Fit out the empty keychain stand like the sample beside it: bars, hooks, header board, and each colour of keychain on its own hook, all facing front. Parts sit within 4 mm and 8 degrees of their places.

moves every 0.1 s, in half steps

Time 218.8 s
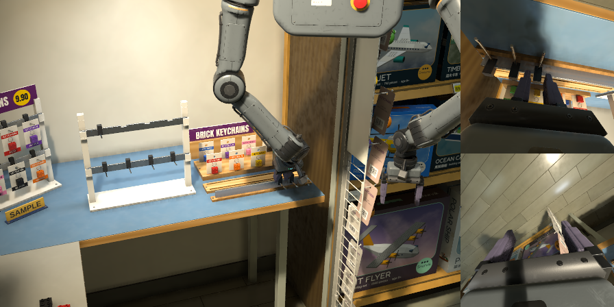C526 R632726623500600500401500516094e659607564 L543740692482582554405500468028e498633643

hold
L500500500500500500472
hold
hold
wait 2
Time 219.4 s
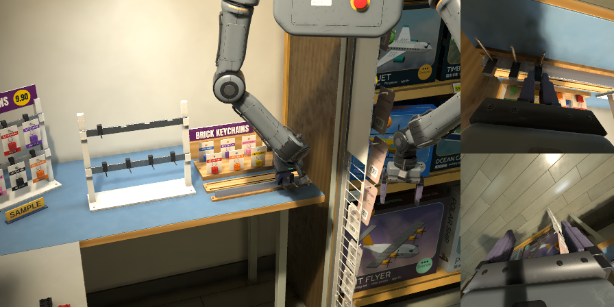C526 R632726623500600500401500516094e659607564 L543740692482582554405500468015e498633643

hold
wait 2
L500478500
L497454500
L482442496e447488509
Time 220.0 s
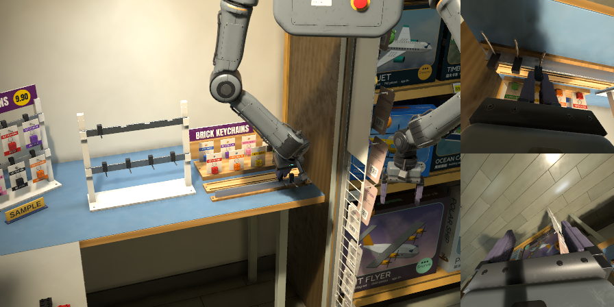C526 R632726623500600500401500516094e659607564 L544736692482582554405500468015e494632643

L465438489e437484508
L438442483504500502500e427478501
L415450475e419470494
L406454472506500501500e415464492
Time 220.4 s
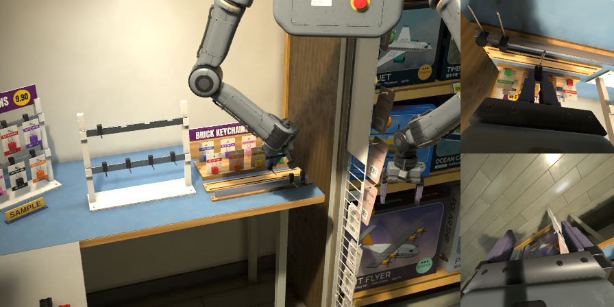C526 R632726623500600500401500516094e659607564 L531722688482581555405500468015e478627644

L404454473507500503500e420460491
L406454472e423456492
L406454472504500502500e425450492
L404452473507500503500e429446494
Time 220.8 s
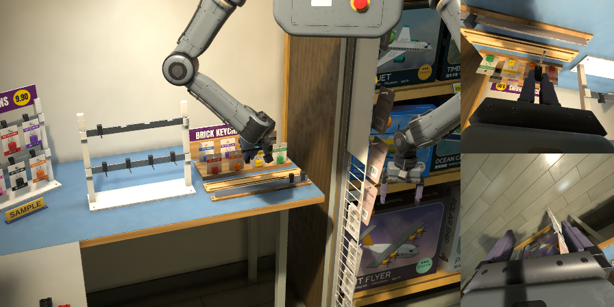C526 R632726623500600500401500516094e659608564 L511712682481579558405500468015e461617642

L407452474
L407454474504500502500e435436485
L407454474504500502500e440434479
L406454472506500501500e445430485
